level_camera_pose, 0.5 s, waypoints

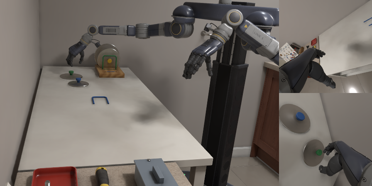R -371 399 1861, -14 91 40, -76 16 -63, 47, tips 15 16 124, 23 78 125, 6 78 125, -10 40 66, -22 39 60. L 244 250 1126, 0 100 0, 89 0 45, 96, tips 15 12 123, 21 -106 124, 4 -106 125, -13 -107 122, -28 -104 102. Base. Camera 487, 2 29 96, 100 -7 0
R407600715486591540424516437047t500500500i500500500m500500500r500500500l500500500 L561563532500600500589500545096t500500500i500500500m500500500r500500500l500500500 B500500500

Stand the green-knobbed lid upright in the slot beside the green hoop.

R401601712480594528418500442047r500500501
